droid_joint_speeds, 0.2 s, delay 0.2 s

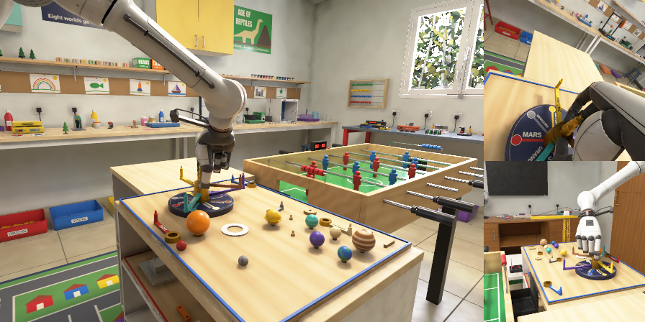R joints 8 37 88 26 69 -117, 663 52 848, -9 5 -99, 40 92 1, 15, tips 24 42 154, 25 92 156, 9 64 89, -15 60 80, -31 59 72. Torso joints 452. Base. Camera 292 -677 1101, 56 80 -21, 82 -57 2

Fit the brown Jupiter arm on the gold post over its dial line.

[0.00, 0.00, 0.00, 0.00, 0.00, 0.00, 0.90, -0.005, -0.077, 0.028, -0.011, 0.078, 0.034, 0.000, 0.000, 0.000, 0.000, 0.000, 0.000, 0.000, 0.000, 0.000, 0.000, 0.000, 0.000, 0.00]
